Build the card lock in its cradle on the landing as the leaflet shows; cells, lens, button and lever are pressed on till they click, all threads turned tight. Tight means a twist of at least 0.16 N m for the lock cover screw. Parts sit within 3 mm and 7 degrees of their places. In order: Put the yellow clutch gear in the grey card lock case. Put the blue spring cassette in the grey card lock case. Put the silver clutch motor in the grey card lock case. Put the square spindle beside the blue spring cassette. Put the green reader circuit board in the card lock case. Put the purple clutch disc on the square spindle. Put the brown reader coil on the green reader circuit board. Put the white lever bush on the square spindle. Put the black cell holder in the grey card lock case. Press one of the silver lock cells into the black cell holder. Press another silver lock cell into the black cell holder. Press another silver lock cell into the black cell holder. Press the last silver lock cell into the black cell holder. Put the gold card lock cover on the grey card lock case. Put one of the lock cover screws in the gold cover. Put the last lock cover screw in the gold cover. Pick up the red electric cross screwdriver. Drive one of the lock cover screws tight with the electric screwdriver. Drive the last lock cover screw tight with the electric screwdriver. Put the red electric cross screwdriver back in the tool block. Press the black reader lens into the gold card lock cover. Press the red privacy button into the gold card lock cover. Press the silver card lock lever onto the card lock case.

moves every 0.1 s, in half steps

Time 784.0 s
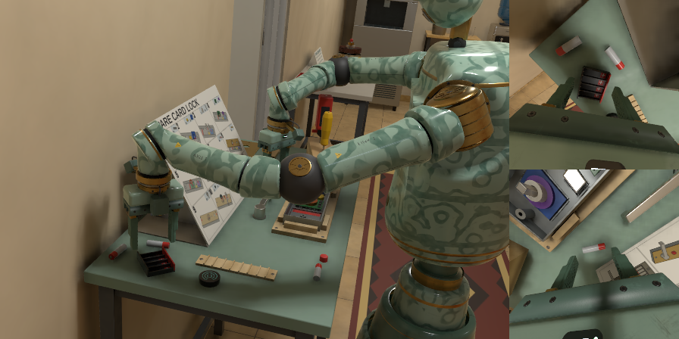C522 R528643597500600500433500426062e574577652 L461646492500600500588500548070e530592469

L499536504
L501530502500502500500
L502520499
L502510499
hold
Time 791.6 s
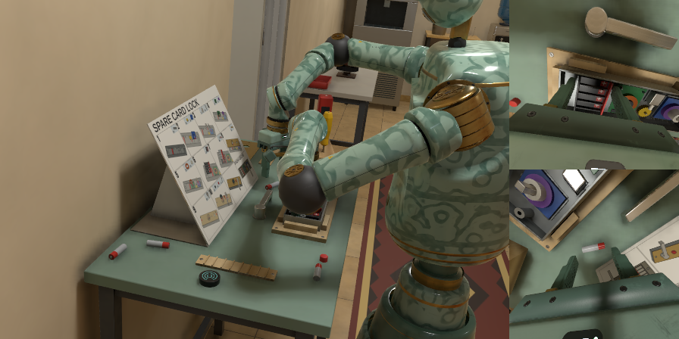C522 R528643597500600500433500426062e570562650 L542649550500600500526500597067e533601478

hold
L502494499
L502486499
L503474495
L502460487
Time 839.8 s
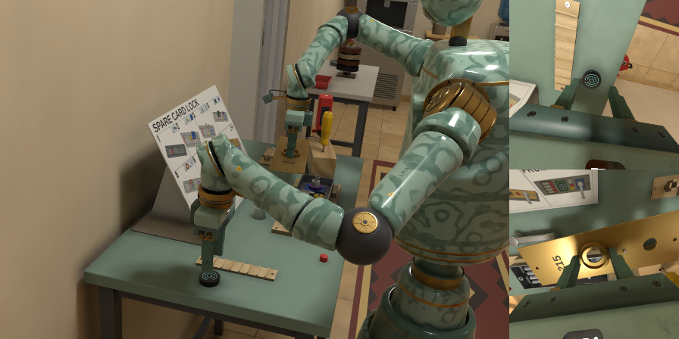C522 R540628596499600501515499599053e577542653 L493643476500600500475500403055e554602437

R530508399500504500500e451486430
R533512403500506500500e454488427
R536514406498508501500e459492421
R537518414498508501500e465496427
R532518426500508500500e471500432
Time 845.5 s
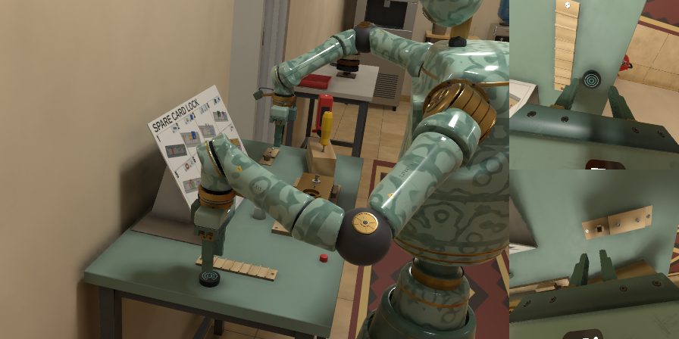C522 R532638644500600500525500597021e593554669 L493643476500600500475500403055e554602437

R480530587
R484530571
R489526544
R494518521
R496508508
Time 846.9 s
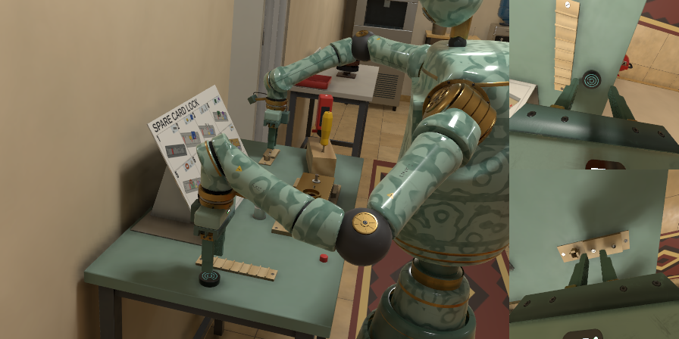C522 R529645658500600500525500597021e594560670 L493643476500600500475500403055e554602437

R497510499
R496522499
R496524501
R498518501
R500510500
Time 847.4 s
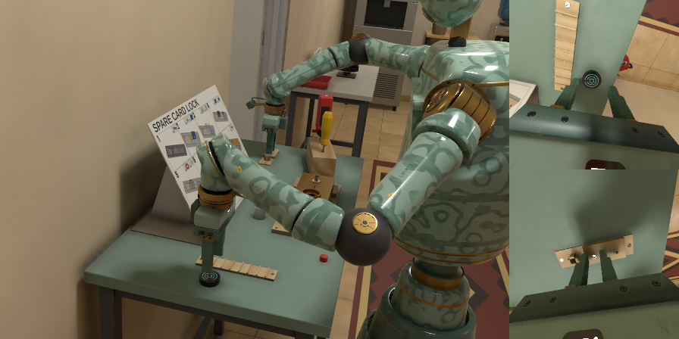C522 R528650658500600500525500597021e592563669 L493643476500600500475500403055e554602437

hold
hold
R502498499500500500485
hold
hold
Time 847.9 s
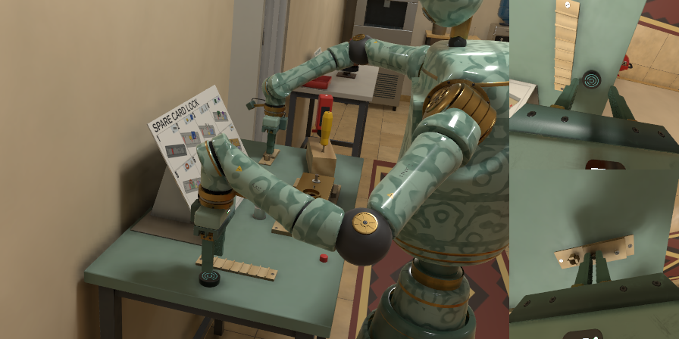C522 R528651658500600500525500597008e592563669 L493643476500600500475500403055e554602437

R500500500
hold
R502500499500500500497
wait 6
R501500502
hold
hold
hold
R502496499
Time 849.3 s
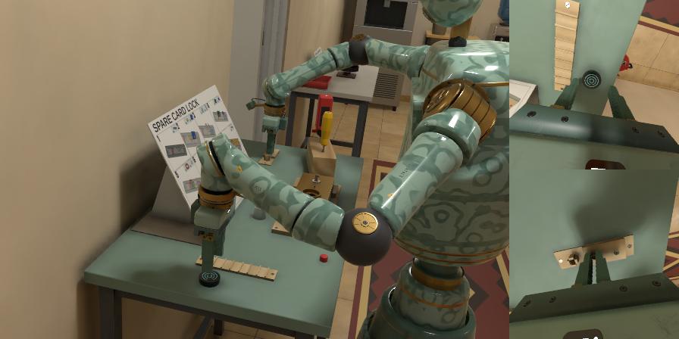C522 R528651658500600500525500597008e592563669 L493643476500600500475500403055e554602437

R502490499
R500484500
R500482500
R501482496
R502482487
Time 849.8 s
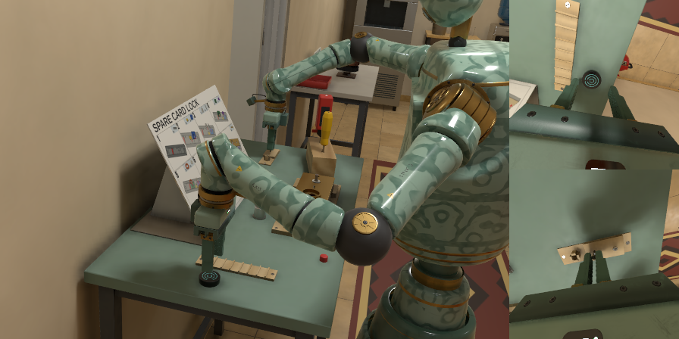C522 R528646657500600500525500597008e593562670 L493643476500600500475500403055e554602437

R506478466
R508474442
R511474418e486472490
R512474403e477466482
R515476398
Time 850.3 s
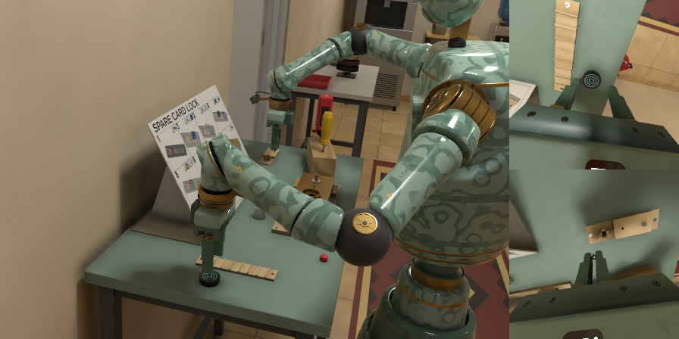C522 R530640637500600501525499597008e590555668 L493643476500600500475500403055e554602437

R514478396
R514482396
R514488396
R516492396
R516496396
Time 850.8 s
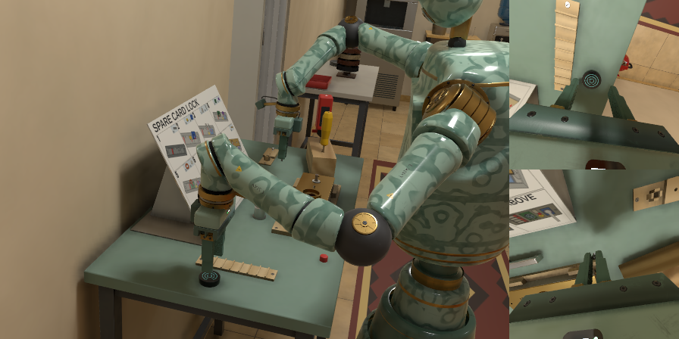C522 R535636609500600501525499597008e579549658 L493643476500600500475500403055e554602437

R513498394
R513500394
R516500396
R516500396
R516498396
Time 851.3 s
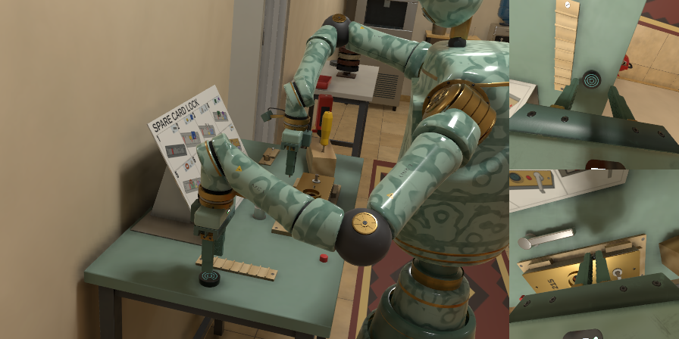C522 R539636580500600501525498597008e566547639 L493643476500600500475500403055e554602437

R514498396
R514500396
R515500394
R514498396
R513500399
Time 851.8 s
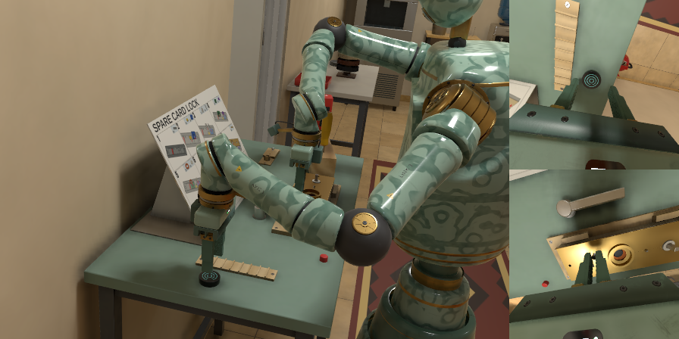C522 R543636551501600502525498597008e557547615 L493643476500600500475500403055e554602437

R513506411
R512510429
R506512456
R503510478
R502506493
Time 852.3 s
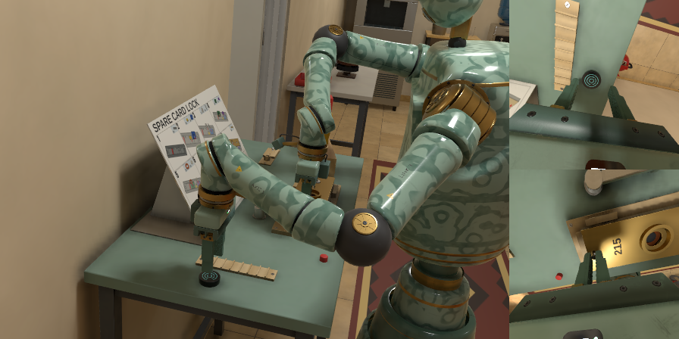C522 R545639537501600501525498597008e556550599 L493643476500600500475500403055e554602437

hold
hold
hold
R500502500
R498506501
R498506501
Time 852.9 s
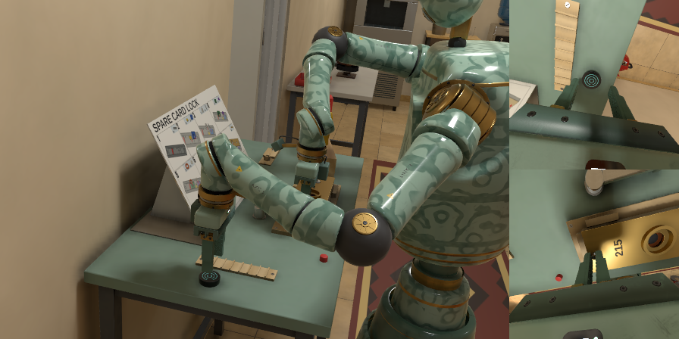C522 R544640537501600501525499597008e556551599 L493643476500600500475500403055e554602437

R498504501
hold
R500500500
R502500499
hold
R503500501
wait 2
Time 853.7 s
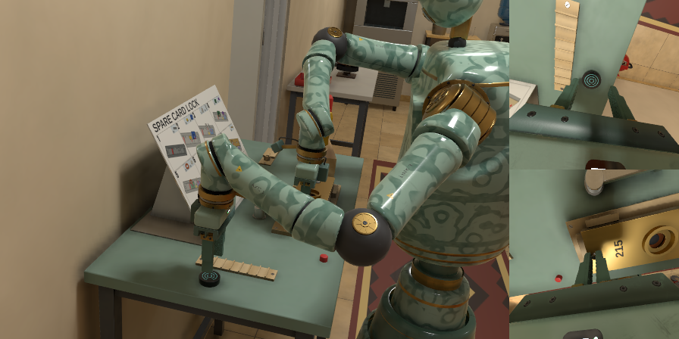C522 R544641537501600501525499597008e555552599 L493643476500600500475500403055e554602437

hold
R500500500
R500502500
R502504499
R502504499
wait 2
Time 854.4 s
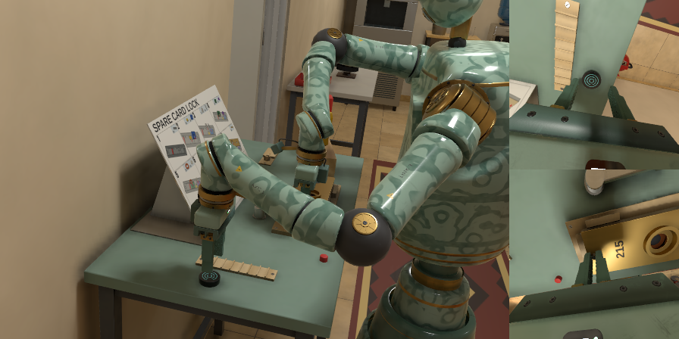C522 R545642537501600501525499597008e555552599 L493643476500600500475500403055e554602437

hold
R503500501
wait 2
R498500501
hold
R500500500
R500504500
R500506500
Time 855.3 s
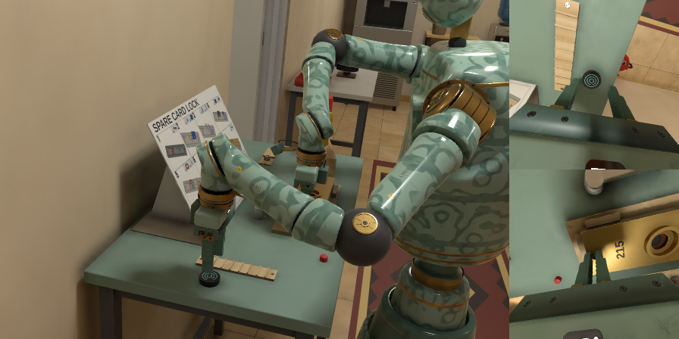C522 R544642537501600501525499597008e555553599 L493643476500600500475500403055e554602437

hold
hold
R500500500
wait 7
R500500500500500500506
hold
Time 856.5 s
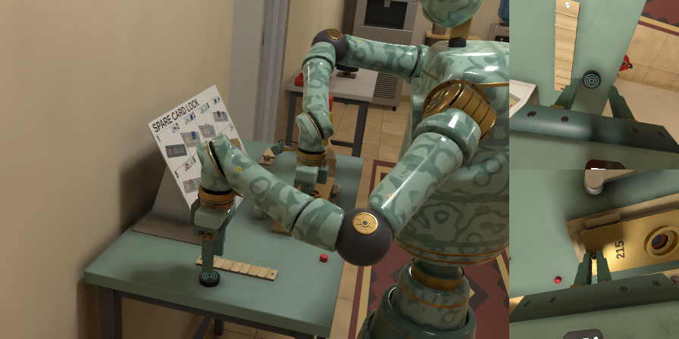C522 R544642537501600501525499597014e555553599 L493643476500600500475500403055e554602437

R502498499
R503490501
R501482508
R498478526
R497478547500500500507
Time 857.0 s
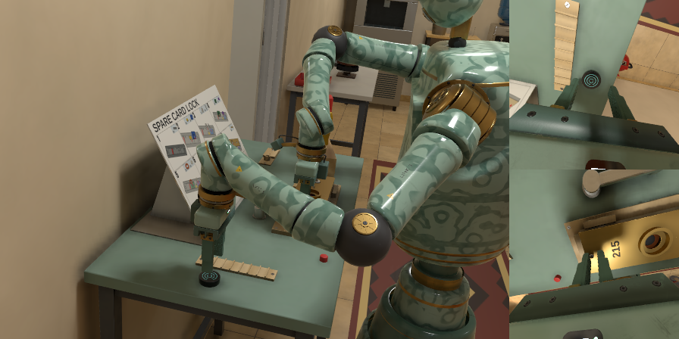C522 R544639539501600501525499597014e556550602 L493643475500600500475500403055e554602437

R495486573
R491492594
R490496602
R491500604
R491500604
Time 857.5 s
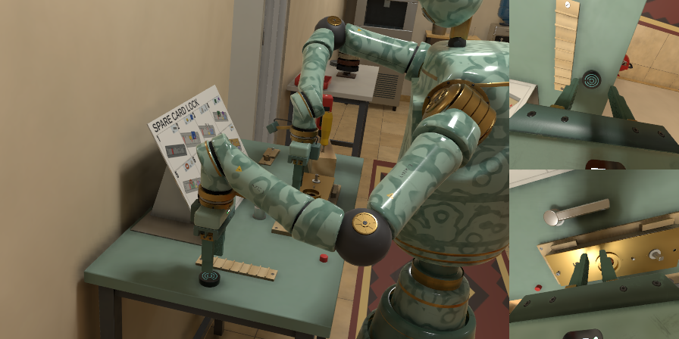C522 R541637564500600501525499597021e559547625 L493643476500600500475500403055e554602437

R491500604
R491498604
R489498607
R489500605
R491500604
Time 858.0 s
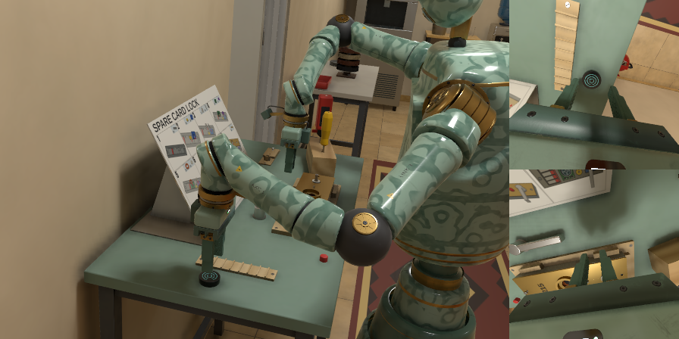C522 R538637593500600500525500597021e571548648 L493643476500600500475500403055e554602437

R491500604
R491498604
R491500604
R489500605
R491504604
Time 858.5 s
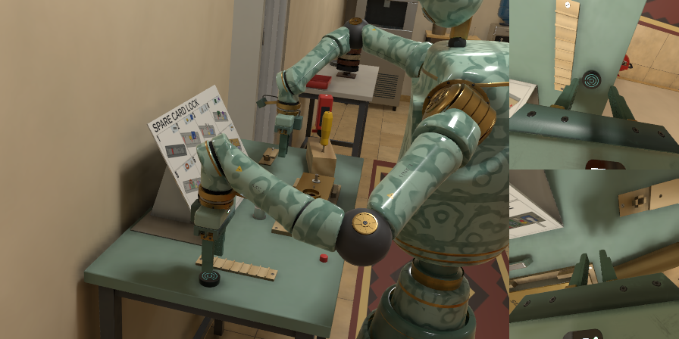C522 R535637622500600500525500597021e586551664 L493643476500600500475500403055e554602437

R491506604
R491508604
R491510604
R490512602
R489514601
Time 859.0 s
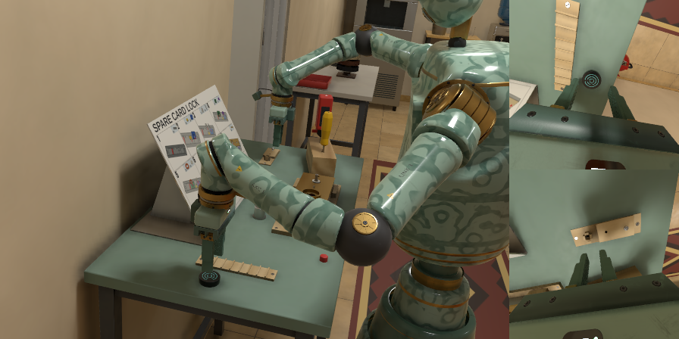C522 R532640652500600500525500597021e596557671 L493643476500600500475500403055e554602437

R492516589
R494518571
R495518542
R497514518
R500506506
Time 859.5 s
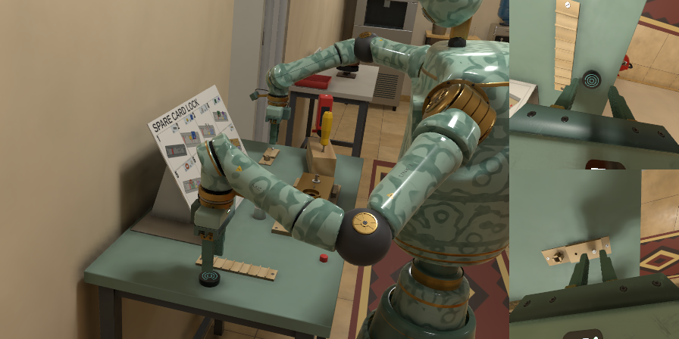C522 R530645668500600500525500597021e597562672 L493643476500600500475500403055e554602437

hold
hold
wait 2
R499498498
hold
R499498498
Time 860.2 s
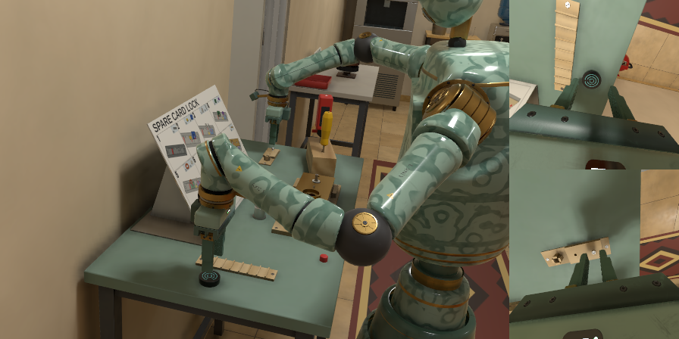C522 R530645668500600500525500597021e597562672 L493643476500600500475500403055e554602437

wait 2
R500500500
R502512499
R504522499
R502524499
R500520500e492506496
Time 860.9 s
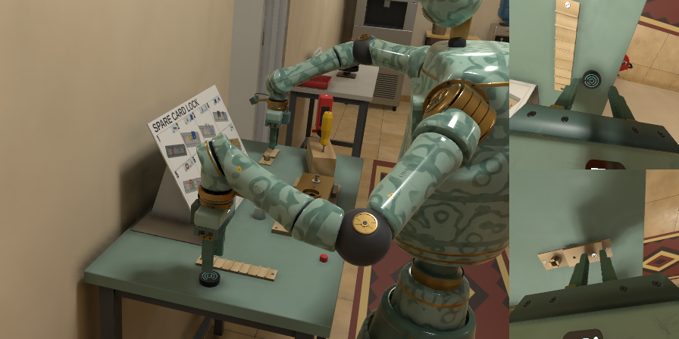C522 R530649668500600500525500597021e596564672 L493643476500600500475500403055e554602437

Re495500497
R502502499
hold
R503500501501500502486
hold
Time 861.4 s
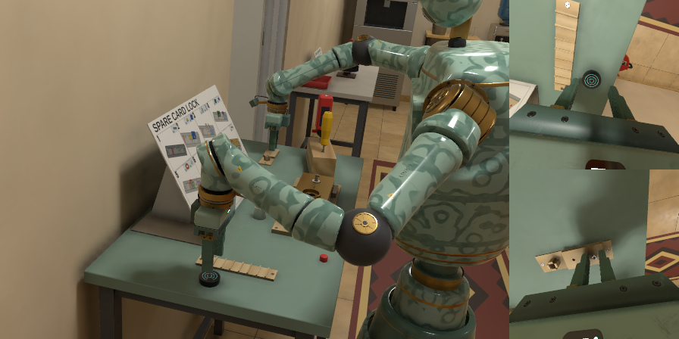C522 R530651668500600500525500597008e596564671 L493643476500600500475500403055e554602437

hold
R500498500500500500497
hold
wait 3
R502494499
R502490499
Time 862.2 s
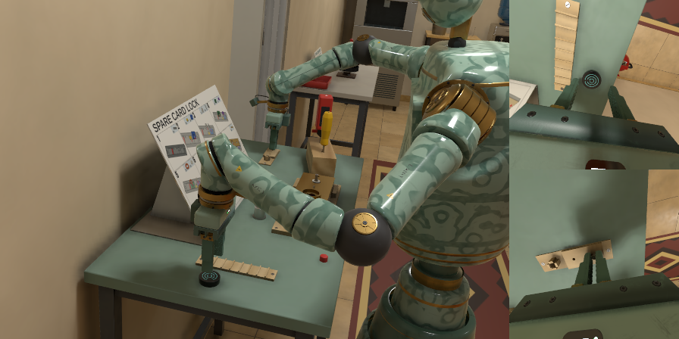C522 R530650668499600500525500597008e596564672 L493643476500600500475500403055e554602437

R500484500
R499482498
R501484496
R501486489
R499482473
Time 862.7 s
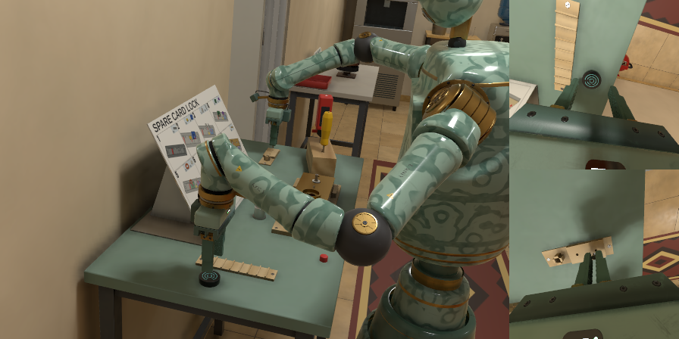C522 R530646666499600500525500597008e597562672 L493643476500600500475500403055e554602437

R501480451
R501482428
R505482414e482480489
R511484408497500499500e481476487
R517484406
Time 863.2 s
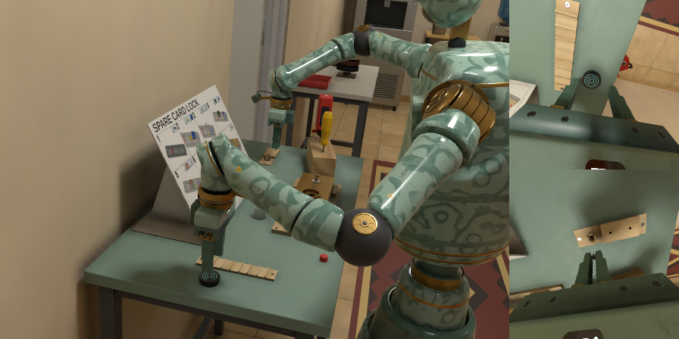C522 R532641644500600500525500597008e594556670 L493643476500600500475500403055e554602437

R526484407
R535488408
R542488412
R550490416
R556490420
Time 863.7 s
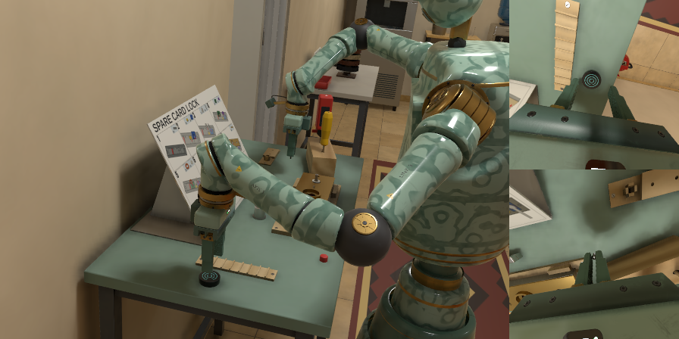C522 R543638620500600501525500597008e590551667 L493643476500600500475500403055e554602437

R561492423497500499500
R561494425
R558498428
R549504437
R539508451497498499500
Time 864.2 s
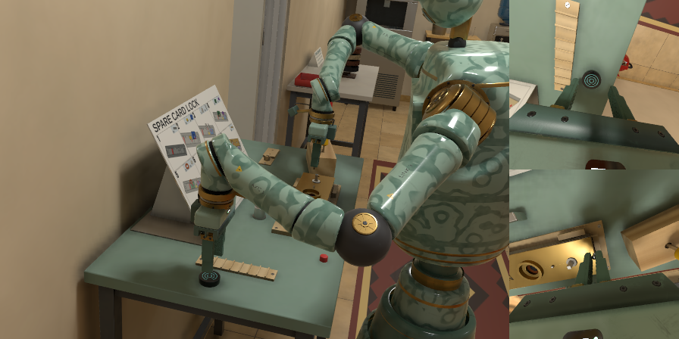C522 R558637601500600500525500597008e583548661 L493643476500600500475500403055e554602437

R524510471
R512510485
R504506494
R502502499
hold
hold
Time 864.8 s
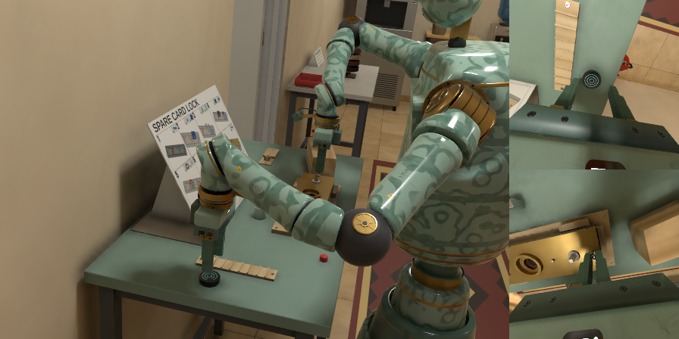C522 R561639598500600499524501597008e581549659 L493643476500600500475500403055e554602437

hold
hold
hold
R501500502
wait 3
R501502497
R499504496
